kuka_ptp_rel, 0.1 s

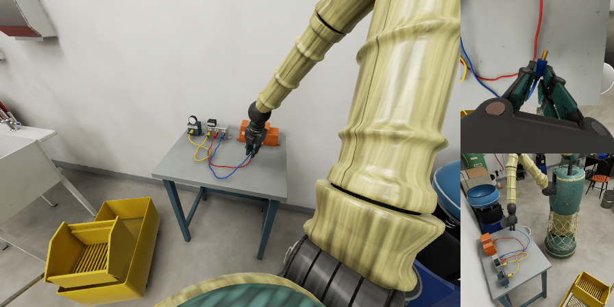R joints 164 29 -25 125 -53 -23 90, 543 -551 119, 17 -12 -98, -96 -23 -14, 15. Torso joints 619. Base. Head -40 39. Camera 116 -55 629, 60 -50 -63, -64 -77 0

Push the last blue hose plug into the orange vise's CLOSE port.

PTP_REL {A1 -1.64, A2 2.45, A3 2.19, A4 -3.20, A5 0.05, A6 -2.92, A7 -4.09}
GRIP(0.0)
